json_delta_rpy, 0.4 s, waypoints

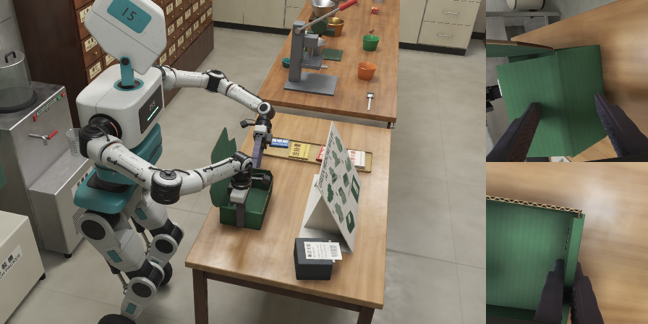R 502 -117 825, 1 0 -100, 0 -100 0, 9. L 497 122 882, 1 -82 -58, -1 58 -82, 74. Base. Camera 795 -1432 2033, -18 80 -58, 97 23 2

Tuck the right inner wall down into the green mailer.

{"right": {"position": {"x": -0.8, "y": 0.2, "z": -8.0}, "rotation": {"roll": 0.3, "pitch": 0.5, "yaw": 0.0}, "grip": 0.00}, "left": {"position": {"x": 0.8, "y": -21.4, "z": -8.7}, "rotation": {"roll": 13.2, "pitch": 0.3, "yaw": -0.4}, "grip": 0.33}}
